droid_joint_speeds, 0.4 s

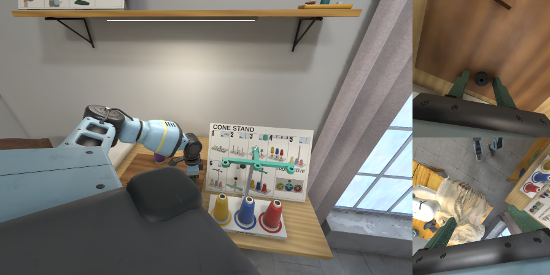R joints 127 33 -74 96 -65 115 -108, 401 -159 498, 0 0 -100, 0 100 0, 110. L joints 81 77 -100 88 85 -59 -18, 381 539 24, -1 0 -100, 51 86 0, 50. Torso joints 494. Base. Head 53 34. Camera 98 70 637, 50 66 -56, 80 -61 0

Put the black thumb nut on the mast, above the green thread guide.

[0.00, 0.00, 0.00, 0.00, 0.00, 0.00, 0.00, 0.00, 0.00, 0.00, 0.00, 0.00, 0.00, 0.00, 0.00, 0.93, 0.000, 0.000, 0.000, 0.000, 0.00, 0.00]
